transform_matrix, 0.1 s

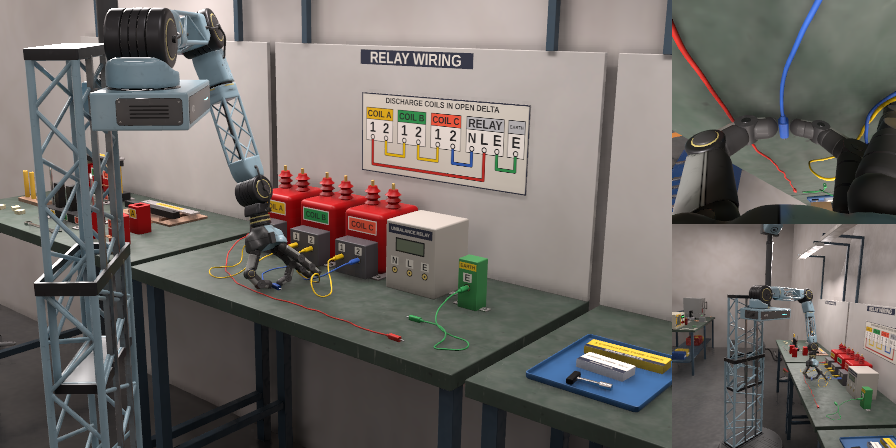R 316 391 5, 21 -27 -94, 87 48 6, 14, tips 0 -20 157, 30 125 157, 0 18 160, -30 125 157. Base. Camera 459 -1898 763, 1 97 -24, 100 -1 0
matrix: -0.439 0.873 0.213 0.316 0.832 0.485 -0.269 0.391 -0.338 0.059 -0.939 0.005; gripper: 0.014; thumb: 0.000 -0.020 0.157; index: 0.030 0.125 0.157; middle: 0.000 0.018 0.160; ring: -0.030 0.125 0.157
base: 0.000 0.000 0.000

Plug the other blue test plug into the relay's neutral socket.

matrix: -0.437 0.873 0.218 0.316 0.833 0.484 -0.268 0.390 -0.340 0.065 -0.938 0.000; gripper: 0.007; thumb: 0.000 -0.018 0.158; middle: 0.000 0.012 0.160
